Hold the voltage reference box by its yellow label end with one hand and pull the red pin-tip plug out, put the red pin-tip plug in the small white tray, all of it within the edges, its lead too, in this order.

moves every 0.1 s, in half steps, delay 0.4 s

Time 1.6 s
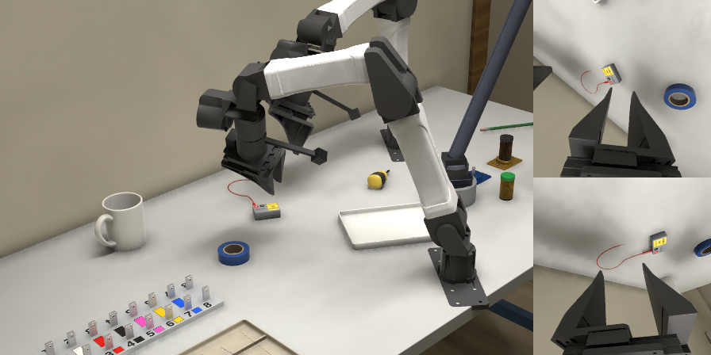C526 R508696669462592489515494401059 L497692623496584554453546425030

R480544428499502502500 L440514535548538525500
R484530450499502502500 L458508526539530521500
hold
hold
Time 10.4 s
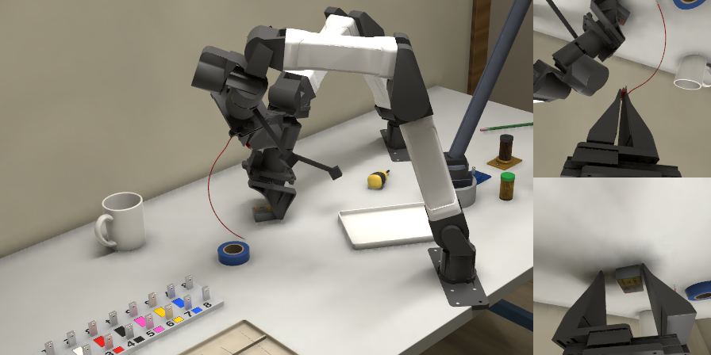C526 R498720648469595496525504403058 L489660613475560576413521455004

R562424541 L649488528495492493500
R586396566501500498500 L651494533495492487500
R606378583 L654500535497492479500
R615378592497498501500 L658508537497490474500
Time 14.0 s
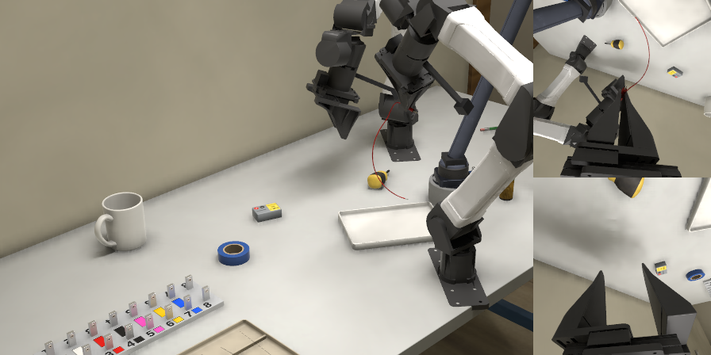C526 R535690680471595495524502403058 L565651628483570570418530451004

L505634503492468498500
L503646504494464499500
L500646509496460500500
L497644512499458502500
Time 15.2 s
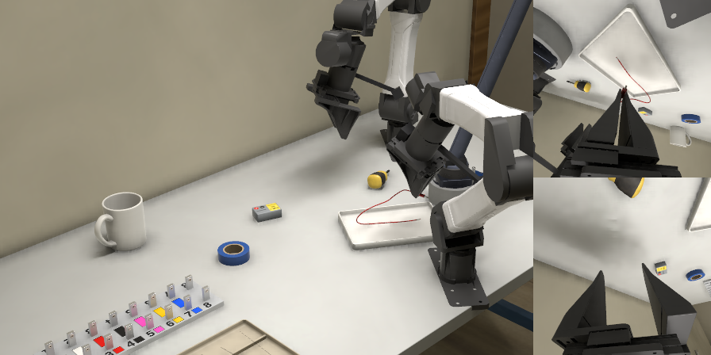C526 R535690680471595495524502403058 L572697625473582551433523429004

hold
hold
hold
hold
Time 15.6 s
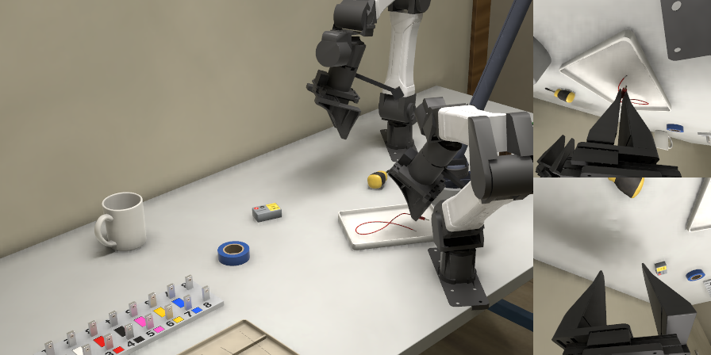C526 R535690680471595495524502403058 L573711625465583544446521418004

hold
hold
L505514503
L511522505
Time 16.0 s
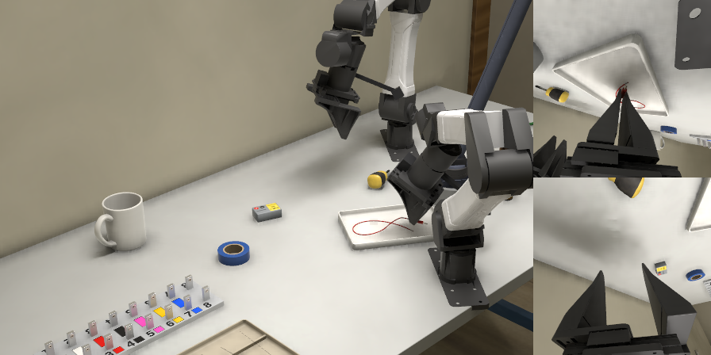C526 R535690680471595495524502403058 L572713626463582543451522416004

L515526505
L515528505499498502515
hold
hold
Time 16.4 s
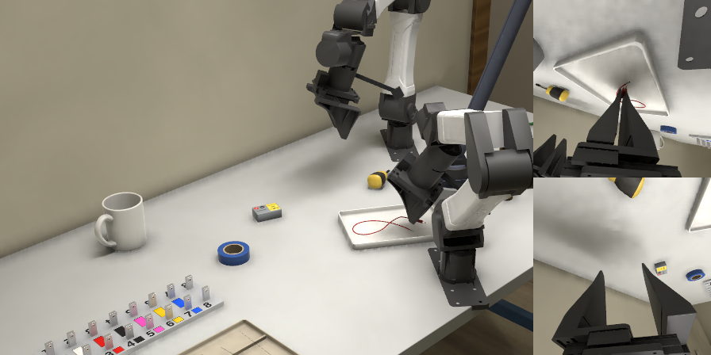C526 R535690680471595495524502403058 L572712626462582544452523415005

hold
L496504503
L501490498
L503470495502498501506
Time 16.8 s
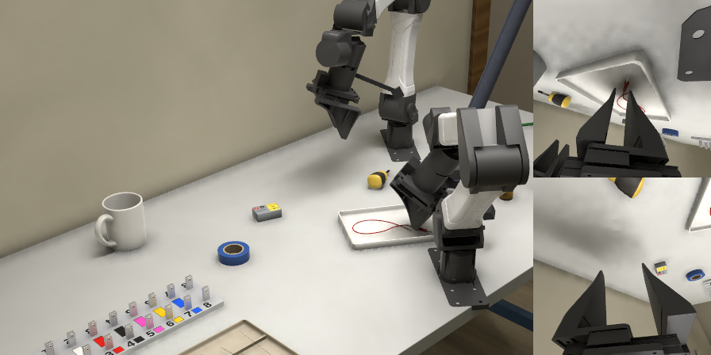C526 R535690680471595495524502403058 L575715627463582543451522416020

L506432487
L508392484501498503515
L506356483
L504346478501496503504
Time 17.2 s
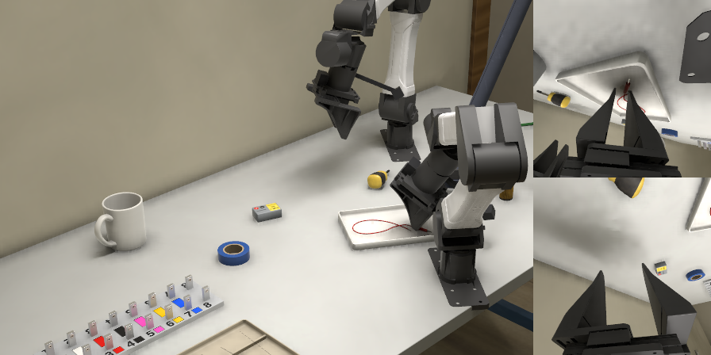C526 R535690680471595495524502403058 L575715627463582544452523416020

L498370468
L492406458
L491444460
L491474464
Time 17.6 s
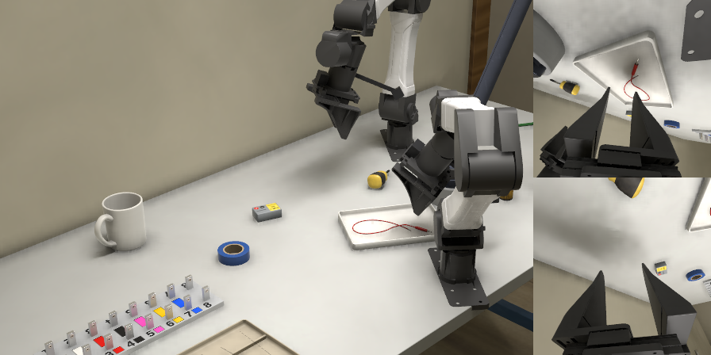C526 R535690680471595495524502403058 L577706628464581546451525417036

hold
hold
hold
hold
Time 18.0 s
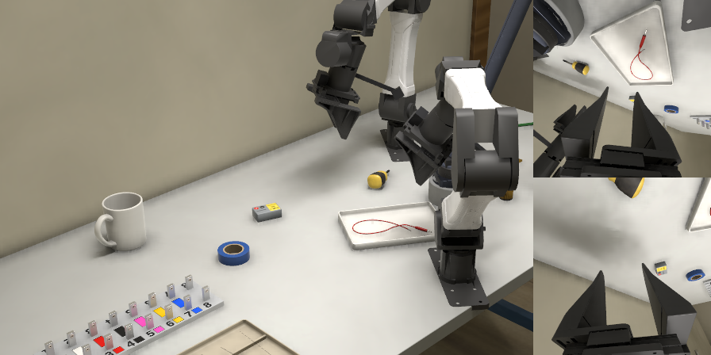C526 R535690680471595495524502403058 L577688626463580547452527417040

hold
hold
hold
hold
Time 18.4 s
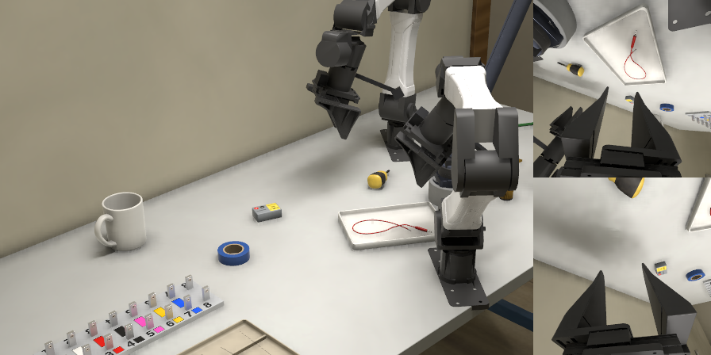C526 R535690680471595495524502403058 L577688623462582543452523415040

hold
hold
hold
hold
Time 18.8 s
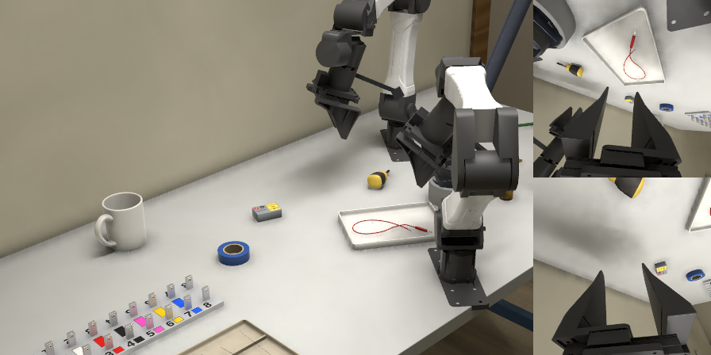C526 R535690680471595495524502403058 L577689623462582543452522415040

hold
hold
hold
hold
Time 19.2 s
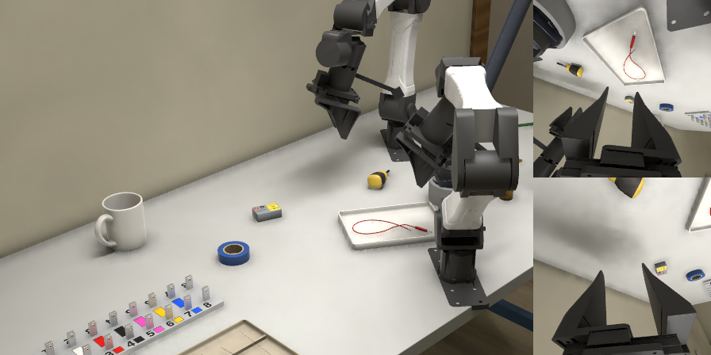C526 R535690680471595495524502403058 L577689623462582543452522415040

done
